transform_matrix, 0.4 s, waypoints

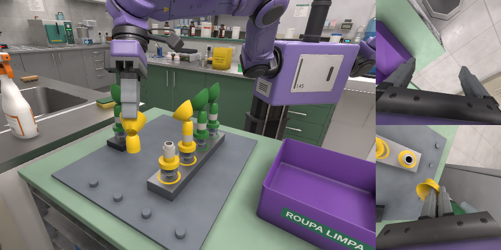R 437 -698 219, 40 -6 -91, 90 -14 41, 8. L 424 18 282, 0 0 -100, 0 100 0, 94. Base. Camera 810 -666 371, -88 19 -44, 20 98 4
right matrix: 0.158 0.901 0.404 0.437 0.987 -0.145 -0.064 -0.698 0.001 0.409 -0.913 0.219; gripper: 0.008
left matrix: -1.000 0.000 0.000 0.424 0.000 1.000 0.000 0.018 0.000 0.000 -1.000 0.282; gripper: 0.094
base: 0.000 0.000 0.000

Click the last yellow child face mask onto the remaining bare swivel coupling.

right matrix: -0.189 0.896 0.402 0.431 0.982 0.173 0.076 -0.673 -0.002 0.409 -0.913 0.225; gripper: 0.000
